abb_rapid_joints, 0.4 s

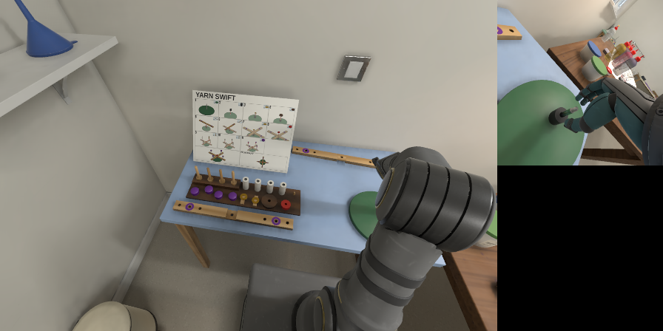R joints 1 18 -24 115 -45 39 98, 415 -244 109, 1 -2 -100, 7 -100 2, 39, tips 13 14 104, 18 65 105, 3 65 105. Torso joints 514. Base. Camera 16 171 683, 64 11 -76, 17 -99 0
MoveAbsJ [0.6,17.8,-23.6,115.4,-45.4,39.1,97.9], vmax, fine, tool0;
g_MoveTo 39.2;
Set_thumb [12.7,13.5,104.4];
Set_index [18.1,65.1,105.4];
Set_middle [3.4,65.5,104.9];
Set_torso [514.4];
Set_base [0.0,0.0,0.0];

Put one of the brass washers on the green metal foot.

MoveAbsJ [-5.1,12.4,-19.8,114.8,-44.1,47.2,97.8], vmax, fine, tool0;
g_MoveTo 40.2;
Set_thumb [12.8,13.4,104.4];
Set_index [18.1,65.2,105.4];
Set_middle [3.4,65.1,104.9];
Set_base [-0.1,-0.1,0.0];
